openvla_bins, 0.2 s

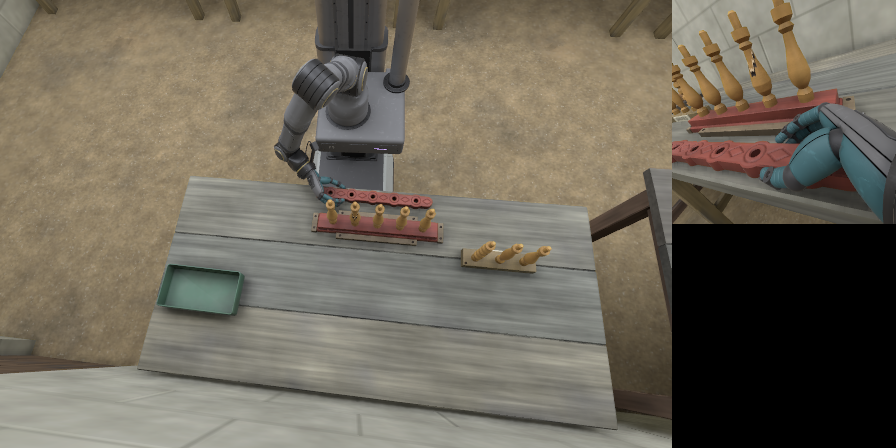R 16 -93 1099, 92 22 32, -11 94 -33, 33, tips 13 16 104, 18 61 105, 3 62 105. Base. Camera 1020, -5 -34 -94

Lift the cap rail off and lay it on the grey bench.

128 122 110 129 119 131 122 128 125 128 128 131 128 128 131 128 128 128 128
